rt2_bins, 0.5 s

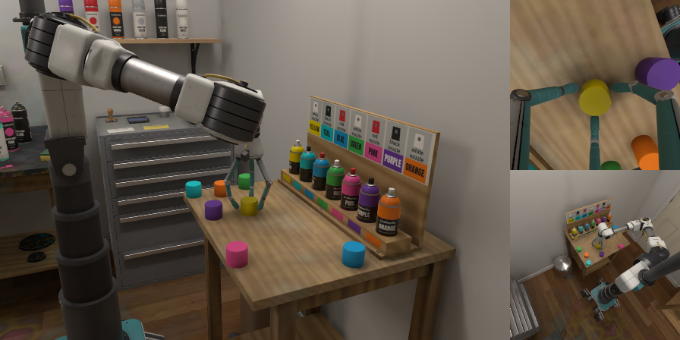R 468 -130 880, 0 0 -100, -49 87 0, 62, tips 0 -38 200, 32 19 199, -33 18 200. Base. Camera 50 -1131 1364, 38 87 -33, 92 -40 1

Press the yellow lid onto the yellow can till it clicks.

0 128 128 128 128 128 128 187 128 135 128 123 125 128 135 124 128 128 128 128
